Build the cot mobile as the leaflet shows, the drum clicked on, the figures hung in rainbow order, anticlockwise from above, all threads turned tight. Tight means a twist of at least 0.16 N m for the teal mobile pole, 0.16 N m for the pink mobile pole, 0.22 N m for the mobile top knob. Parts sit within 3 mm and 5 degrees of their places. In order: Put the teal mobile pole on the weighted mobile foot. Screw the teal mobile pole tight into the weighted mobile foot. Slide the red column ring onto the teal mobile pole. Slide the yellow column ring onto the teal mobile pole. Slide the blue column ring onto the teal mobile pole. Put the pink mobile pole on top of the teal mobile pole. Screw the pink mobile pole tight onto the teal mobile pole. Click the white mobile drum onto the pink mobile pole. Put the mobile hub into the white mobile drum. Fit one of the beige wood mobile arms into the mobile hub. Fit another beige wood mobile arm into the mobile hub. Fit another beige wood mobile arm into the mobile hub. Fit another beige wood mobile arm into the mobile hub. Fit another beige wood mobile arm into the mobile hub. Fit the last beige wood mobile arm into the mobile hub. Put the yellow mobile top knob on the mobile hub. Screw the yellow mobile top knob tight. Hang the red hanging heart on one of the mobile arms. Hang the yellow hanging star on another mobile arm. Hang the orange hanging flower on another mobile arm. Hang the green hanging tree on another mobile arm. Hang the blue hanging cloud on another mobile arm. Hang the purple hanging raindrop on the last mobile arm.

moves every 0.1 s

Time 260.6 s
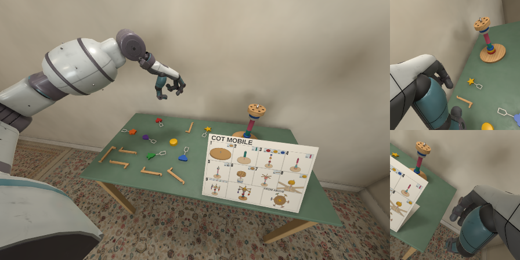C542 R650573281500600499512501599038t521529653i534587654m509587654e651548146 L475576395500600500420500440028t524475633i524408635m509445593e361556323 E530542

L515480494
L507490497
hold
L499500500
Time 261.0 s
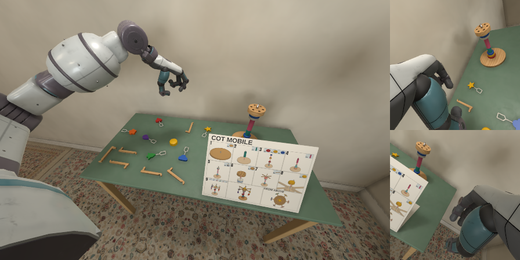C542 R650573281500600500512500599038t521529653i534587654m509587654e651547146 L478572393500600500420500440028t524475633i524408635m509445593e364558326 E530542

hold
hold
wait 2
B500503504
B499509510
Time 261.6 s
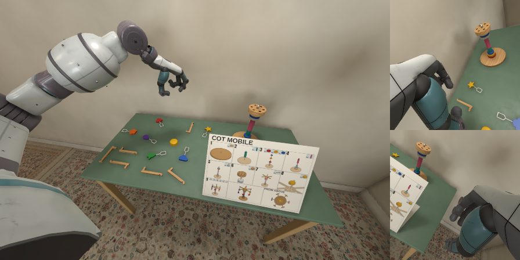C542 R650573281500600500512500599038t521529653i534587654m509587654e651547145 L478572393500600500420500440028t524475633i524408635m509445593e364558327 E530542

B499516519
B498522526
B498527532
B497532537
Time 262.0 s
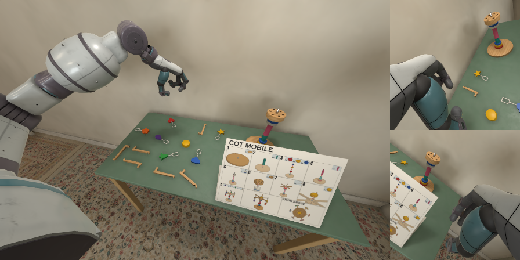C542 R650573281500600500512500599038t521529653i534587654m509587654e652547143 L478572393500600500420500440028t524475633i524408635m509445593e367558327 E530542

B497535541
B496537544
B496537544
B496537544
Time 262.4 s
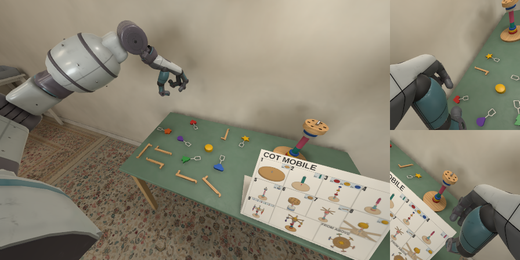C542 R650573281500600499512501599038t521529653i534587654m509587654e652547142 L478572393500600500420500440028t524475633i524408635m509445593e368558327 E530542

B497535542
B497533538
B498528533
B498523527
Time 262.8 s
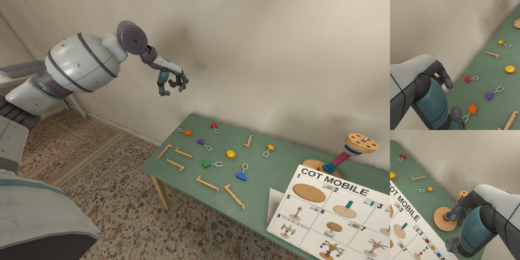C542 R650573281500600499512501599038t521529653i534587654m509587654e652548143 L478572393501600500420500440028t524475633i524408635m509445593e367557326 E530542

B499517521
B499511513
hold
hold
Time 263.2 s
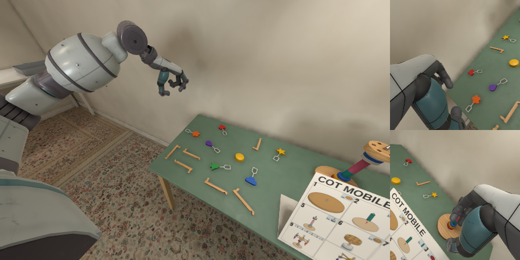C542 R650573281500600499512501599038t521529653i534587654m509587654e652548146 L478572393501600500420500440028t524475633i524408635m509445593e364557326 E530542

hold
hold
hold
hold
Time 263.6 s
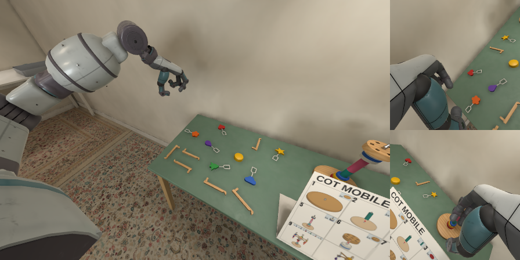C542 R650573281500600500512500599038t521529653i534587654m509587654e651547146 L478572393500600500420500440028t524475633i524408635m509445593e364558326 E530542

hold
hold
hold
E490501
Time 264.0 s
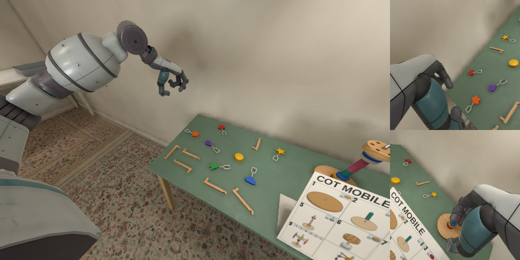C542 R650573281500600500512500599038t521529653i534587654m509587654e651547146 L478572393500600500420500440028t524475633i524408635m509445593e364558326 E530542

E465502
E432503
E403504
E392504
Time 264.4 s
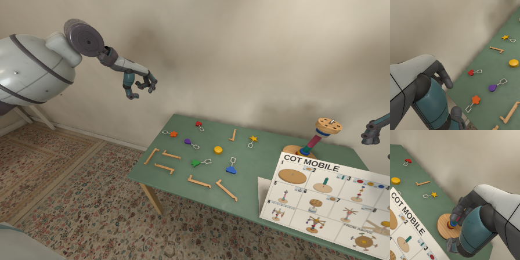C543 R631573318500600500486500599038t521529653i534587654m509587654e668547188 L436572381500600500439500421028t524475633i524408635m509445593e344557286 E515543

E402504
E431502
hold
hold
